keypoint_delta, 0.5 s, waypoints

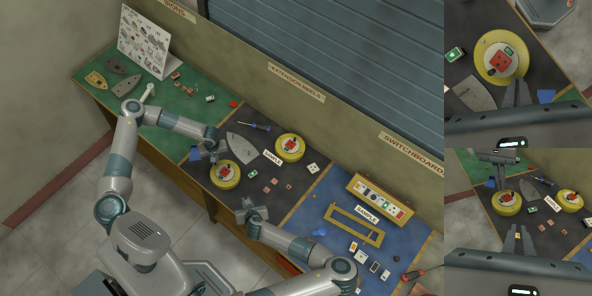R 17 1524 566, -12 71 70, 99 1 17, 12. L -128 1601 794, 0 100 0, -97 0 -23, 7. Camera 1657, -5 88 48, 100 6 0

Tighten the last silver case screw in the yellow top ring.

R500499500499501500499501500 L507500499510500519487500478
